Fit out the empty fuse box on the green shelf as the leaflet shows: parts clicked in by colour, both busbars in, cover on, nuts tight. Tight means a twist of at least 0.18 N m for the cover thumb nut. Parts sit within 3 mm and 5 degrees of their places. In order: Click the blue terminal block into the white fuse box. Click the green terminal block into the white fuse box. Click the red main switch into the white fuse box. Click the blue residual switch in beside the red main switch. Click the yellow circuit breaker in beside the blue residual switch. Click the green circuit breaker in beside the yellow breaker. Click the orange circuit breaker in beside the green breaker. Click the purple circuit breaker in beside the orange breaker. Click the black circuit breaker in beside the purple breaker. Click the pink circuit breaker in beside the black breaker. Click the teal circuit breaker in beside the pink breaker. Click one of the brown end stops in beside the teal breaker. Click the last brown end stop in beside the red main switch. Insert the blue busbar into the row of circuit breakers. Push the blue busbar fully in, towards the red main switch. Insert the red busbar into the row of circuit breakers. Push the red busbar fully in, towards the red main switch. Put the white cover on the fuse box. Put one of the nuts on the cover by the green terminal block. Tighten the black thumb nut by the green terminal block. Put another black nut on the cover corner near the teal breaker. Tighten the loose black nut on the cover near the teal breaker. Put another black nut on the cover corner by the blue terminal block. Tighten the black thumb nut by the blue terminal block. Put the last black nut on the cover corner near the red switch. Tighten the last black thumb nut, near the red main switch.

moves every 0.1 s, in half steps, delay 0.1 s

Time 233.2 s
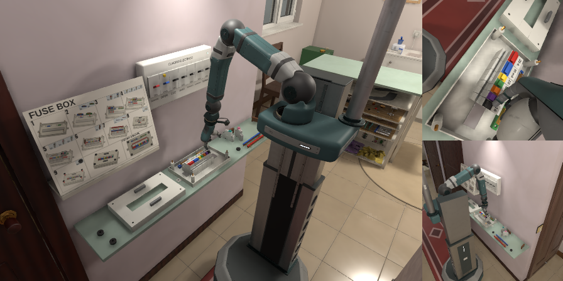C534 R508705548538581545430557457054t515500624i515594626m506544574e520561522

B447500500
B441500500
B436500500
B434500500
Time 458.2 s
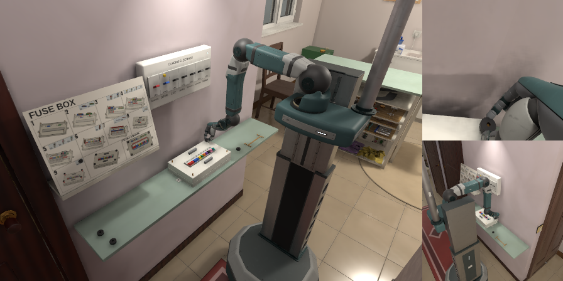C534 R498717573464593491462494592009t508530623i516563625m506545563e534584545

Rt500494500i499504499
Rt504492501i500507499m500499505
Rt505495501m500499506
Rt506497501m500500506
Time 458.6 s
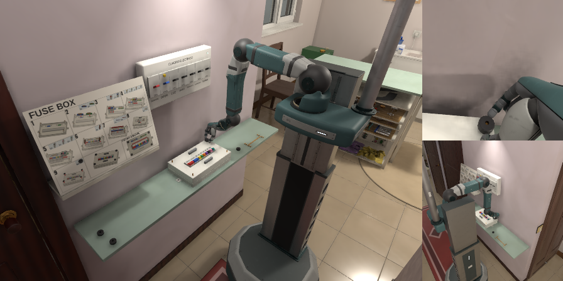C534 R499717574464593491462494592017t508524623i515568625m506544564e534584545

Ri500501501m500500506
Rm500500505
R479502480503498496500m500500504
R476500479512480482500
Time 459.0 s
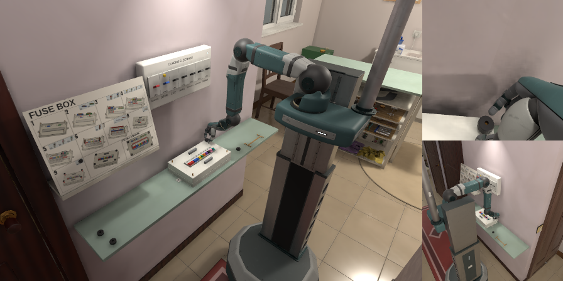C534 R499717574464593491462494592022t514521624i515573625m506544572e534584545

R472500478521462467500
R472500476525454464500
R474500475527454466500
R475500473528454469500
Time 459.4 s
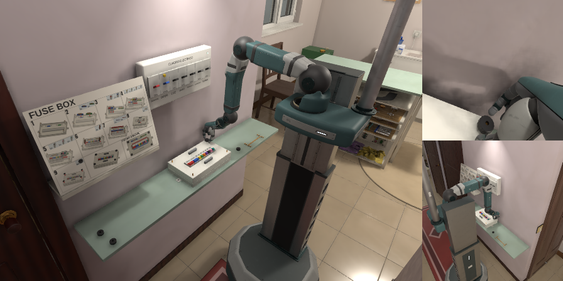C534 R499717574482598496441492580022t514521624i515572626m506544574e533582544

R477500473530454473500
R477502473531454475500
R477502471533454478500
R477504469536454481500
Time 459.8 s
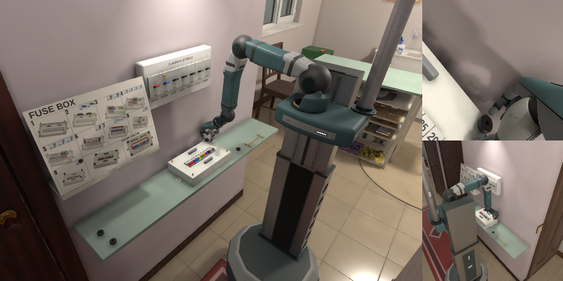C534 R499717573500599514415493553022t514521624i515572626m506544574e532580542

R481504470538458483500
R481504472525474488500
hold
R482502478502500498500
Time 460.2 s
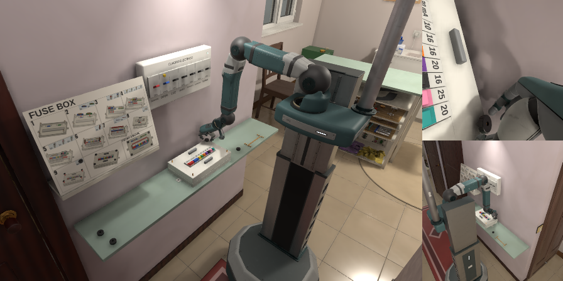C534 R498717573504593537403494525022t514521624i515572626m506544574e530582540

hold
hold
Rt501504501i500494500
hold
Rt501505500i500494500
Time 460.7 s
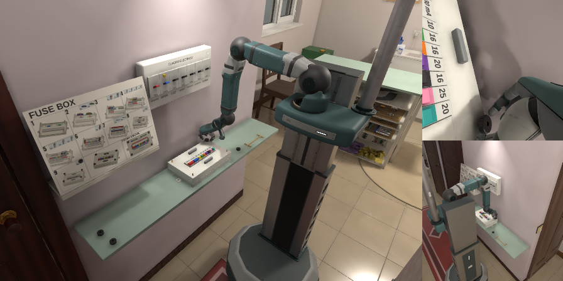C534 R498717573504593537403495524019t515523625i515570626m506544574e530582540

Rt500506500i500494500
Rt500506500i500494500
Rt500502500
Rt501510497i502489496m500500499
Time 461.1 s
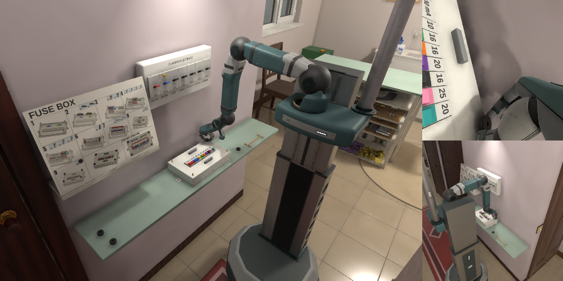C534 R498717573504593537403494524012t515527625i515565626m506544574e530582540

Rt502520493i503479492m500500497
Rt503529489i505472488
R482502476m500500497
Ri505472488m500500497
Rm500500497
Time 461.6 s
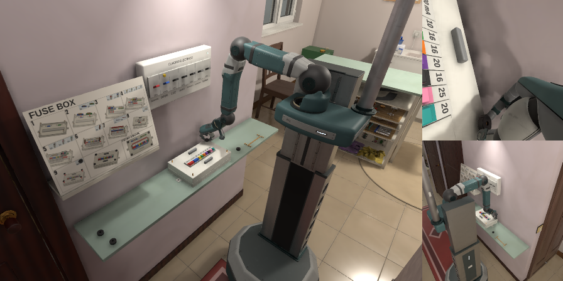C534 R498717573504593537403494524009t515530624i515562625m507544571e530582540

R483500474500502500500m500500497
R482500476493510503500
R482500478485520505500m500500497
R481500480480528508500
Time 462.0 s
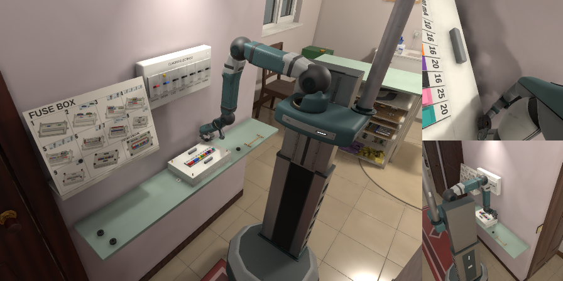C534 R498717573504593535404494527009t514529624i517563626m507544567e530582540

R481500480478532510500t505528490m500500497
R481500480478532510500
R483500480478532510500t508528489m500501498
R483500480479532512500
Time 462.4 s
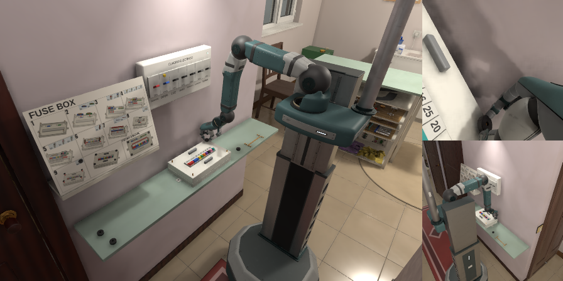C534 R498717573502598519412493547008t511529624i517562625m507544564e531581542

R483500480484530511500
R483500480491518506500t512528489
R481502480498508502500
R482502478
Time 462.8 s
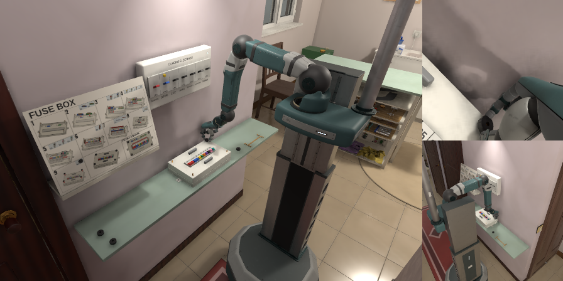C534 R498717573496600507422493563009t511530624i518562625m507545563e532580542

hold
R482502478500504500500
R483502480495514505500
R483502480490524510500t512528489
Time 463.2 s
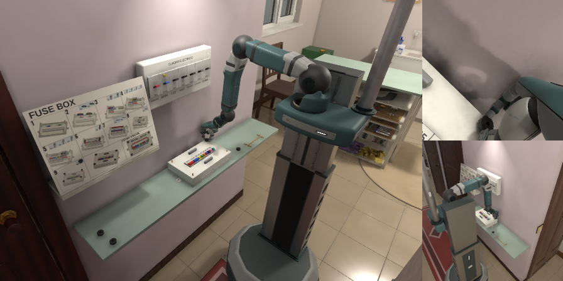C534 R498717573495600506424493564009t512530624i518562625m507545563e532580543

R485502481487528514500
R485502483487530514500
R485502483487530516500
R487502481487530516500
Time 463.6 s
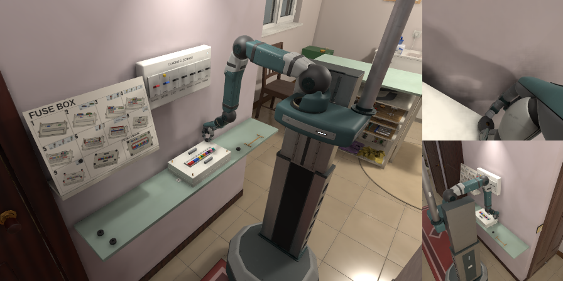C534 R498717573485599497438493578008t512530624i518562625m507545563e533581543

R487502481489528516500t514528489
R487504483491526517500
R487504483491526517500t516527489i502473488
R487502481491524517500
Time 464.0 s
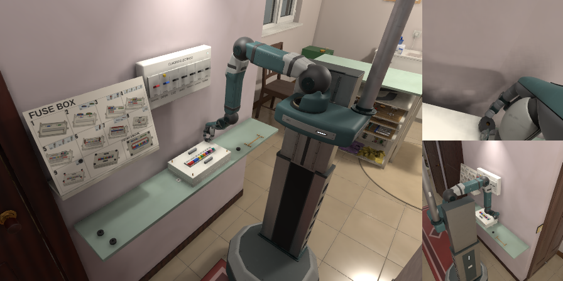C534 R499717573471595492454493589007t510531623i519562626m507545563e534583544

R485502481496516511500t518527489
hold
hold
Rt513521493i502479492
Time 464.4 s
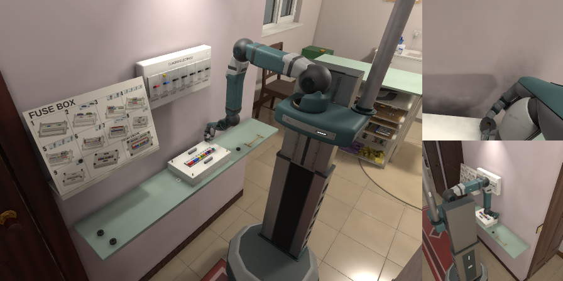C534 R498717573464593491461494592008t509531623i516563626m507545563e534584545

Rt505507499i500493498
Rt500499500i500501500
R487504485t501497500i501503500
Rt502495500i501504500
Rt505490500i500509499m500499505
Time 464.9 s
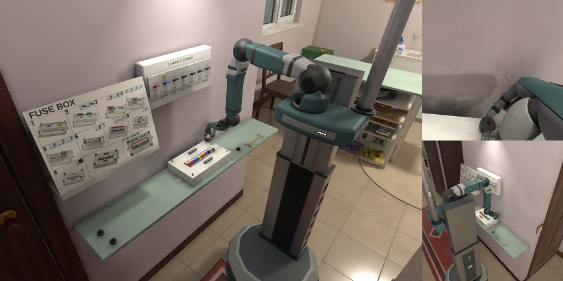C534 R499717573464593491462494592012t508529623i516566626m507545563e534584545

Rt505492501m500499506
Rt504496501i499504500m500500506
Rt503500501m500500506
R481502480500502498500m500499505
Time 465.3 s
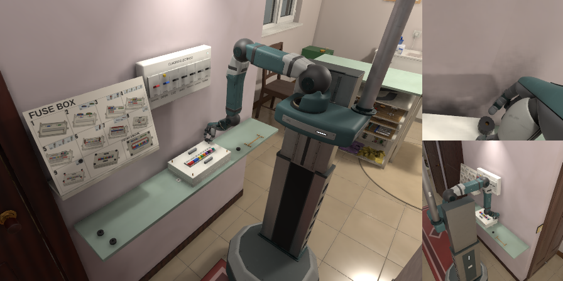C534 R499717574464593491462494592023t513521624i516573625m507544569e534584545

R484498479
R490482476503500496500m500500502
R503470474505498493500
R528480469509492485500
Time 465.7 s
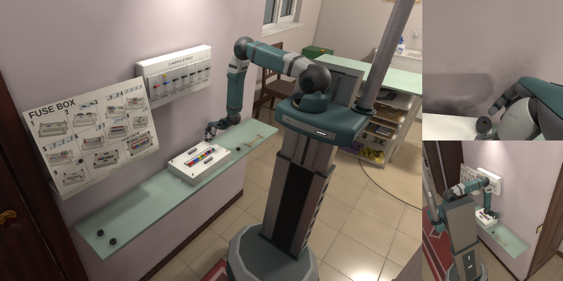C534 R501714573465593492462494592022t515521624i516573626m507544574e534582545

R552500463510488478500
R561512461513486476500
R563518461513486476500
R563520461511486476500
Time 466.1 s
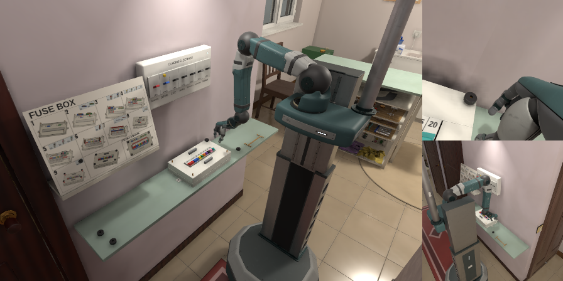C534 R516714570479598496452493587022t515522624i516573626m507544574e538578548

R562522463509488475500
R558520464508488477500
R547518466508490479500
R519510473505494487500
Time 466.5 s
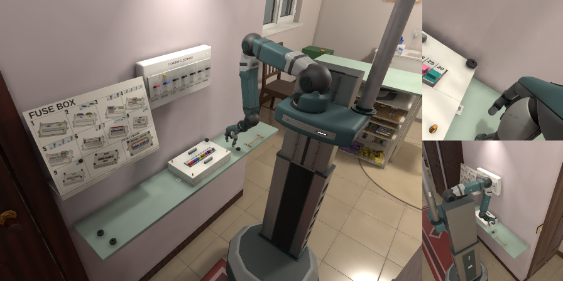C534 R534718566495600501442497582022t515522624i516573626m507544574e544580553

R492506480
hold
R477502483
B499500500
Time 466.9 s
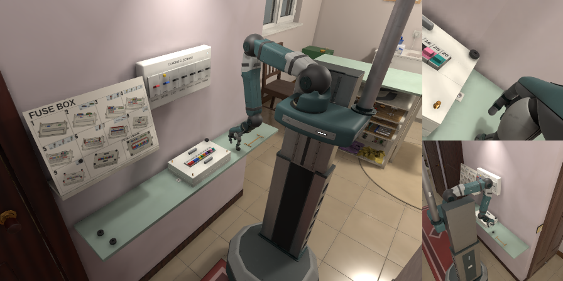C534 R538719565498600501441498580022t515522624i516573626m507544574e546581555

B490500500
R477502481 B477500501
B467500501
B470500501
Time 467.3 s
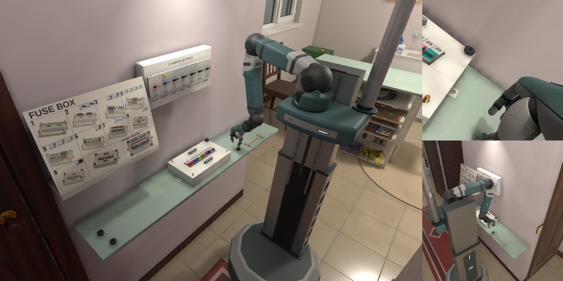C534 R541719570499600502441498580022t515522624i516573626m507544574e549581558

B482500500
hold
hold
hold
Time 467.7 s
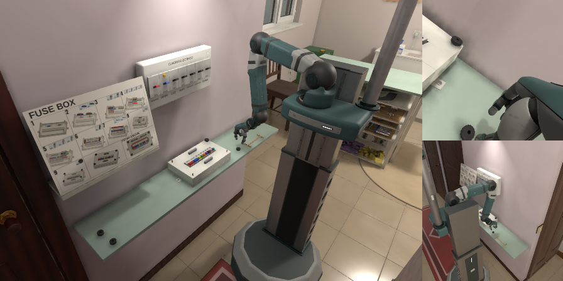C534 R546719575498600501441498580022t515522624i516573626m507544574e554581564

hold
hold
hold
R476524477502500498500
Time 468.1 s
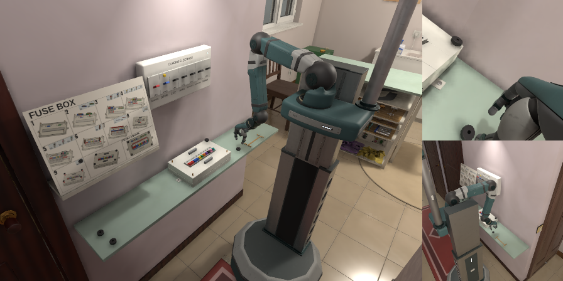C534 R546719575498600501441498580022t515522624i516573626m507544574e554581564

R476548475
R476554477500498498500
R474548479
R476538479502500498500
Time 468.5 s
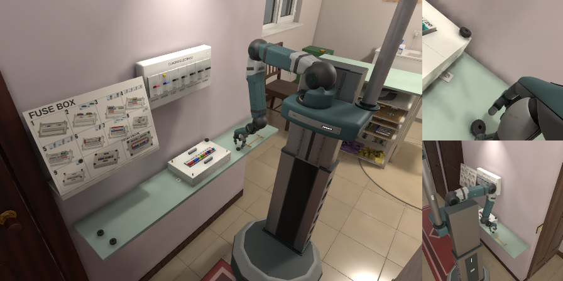C534 R546727574499600501439498580022t515522624i516573626m507544574e553589564

R479530480
R479518482
hold
hold
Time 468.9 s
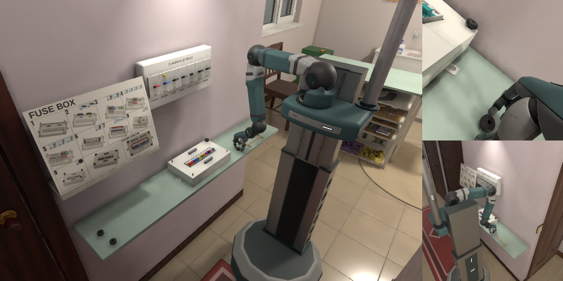C534 R546733573499600502439498579022t515522624i516573626m507544574e553595565

hold
R476502487
R476502489500502498500
R476500487
hold
